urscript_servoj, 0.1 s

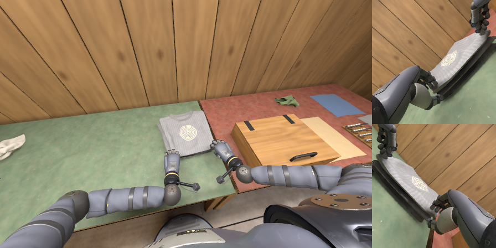R joints 22 66 -79 115 -55 -47 108, 454 -250 868, 57 2 -82, 78 28 56, 24, tips 15 27 124, 21 66 126, 4 67 125, -13 67 121, -28 68 109. L joints 38 20 -99 105 -37 -85 89, 444 -21 868, 57 2 -82, -80 22 -56, 24, tips 15 -27 124, 21 -67 125, 4 -66 126, -13 -67 121, -28 -69 109. Torso joints 789. Base. Head -12 48. Camera 127 -16 1498, 66 -14 -74, -21 -98 0
servoj([0.3866, 1.1444, -1.3753, 2.0039, -0.9535, -0.8208, 1.8788]) # right
rq_move(191) # right
set_thumb([0.015, 0.027, 0.124]) # right
set_index([0.021, 0.066, 0.126]) # right
set_middle([0.004, 0.067, 0.125]) # right
set_ring([-0.013, 0.067, 0.121]) # right
set_little([-0.028, 0.068, 0.109]) # right
servoj([0.6673, 0.3407, -1.7366, 1.8303, -0.6443, -1.4775, 1.5542]) # left
rq_move(191) # left
set_thumb([0.015, -0.027, 0.124]) # left
set_index([0.021, -0.067, 0.125]) # left
set_middle([0.004, -0.066, 0.126]) # left
set_ring([-0.013, -0.067, 0.121]) # left
set_little([-0.028, -0.069, 0.109]) # left
set_torso([0.789])
set_base([0.000, 0.000, 0.0000])
set_head([-0.2078, 0.8376])

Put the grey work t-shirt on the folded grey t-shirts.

servoj([0.4205, 1.1990, -1.3787, 2.0709, -0.7897, -0.7803, 1.7869]) # right
rq_move(192) # right
set_middle([0.004, 0.066, 0.125]) # right
servoj([0.6728, 0.3654, -1.7017, 1.9082, -0.5389, -1.4894, 1.4962]) # left
rq_move(192) # left
set_thumb([0.015, -0.028, 0.124]) # left
set_base([0.000, 0.000, 0.0002])
